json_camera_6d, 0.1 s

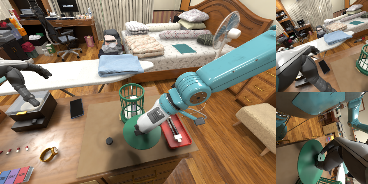R 15 131 410, -23 45 86, -82 38 -42, 15, tips 15 25 124, 16 66 125, 6 44 63. L -304 -12 364, 37 60 71, 34 63 -70, 96, tips 14 27 114, 21 -121 115, 4 -122 116. Base. Head -17 42. Camera 535, 0 -75 -67
{"right": {"position": [0.015, 0.131, 0.410], "rotation": [0.520, 0.808, -0.276, -0.821, 0.384, -0.422], "gripper": 0.015, "thumb": [0.015, 0.025, 0.124], "index": [0.016, 0.066, 0.125], "middle": [0.006, 0.044, 0.063]}, "left": {"position": [-0.304, -0.012, 0.364], "rotation": [0.865, -0.501, -0.030, 0.339, 0.628, -0.700], "gripper": 0.096, "thumb": [0.014, 0.027, 0.114], "index": [0.021, -0.121, 0.115], "middle": [0.004, -0.122, 0.116]}, "base": [0.000, 0.000, 0.000], "head": [-0.304, 0.729]}

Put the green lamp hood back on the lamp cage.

{"right": {"position": [0.015, 0.093, 0.380], "rotation": [0.520, 0.808, -0.277, -0.821, 0.383, -0.424], "gripper": 0.000, "thumb": [0.017, 0.046, 0.118], "index": [0.018, 0.047, 0.119], "middle": [0.006, 0.044, 0.063]}, "left": {"position": [-0.303, -0.012, 0.364], "rotation": [0.865, -0.500, -0.030, 0.339, 0.629, -0.699], "gripper": 0.096, "thumb": [0.015, 0.027, 0.114], "index": [0.021, -0.120, 0.115], "middle": [0.004, -0.122, 0.116]}, "base": [0.000, 0.000, 0.000], "head": [-0.303, 0.729]}
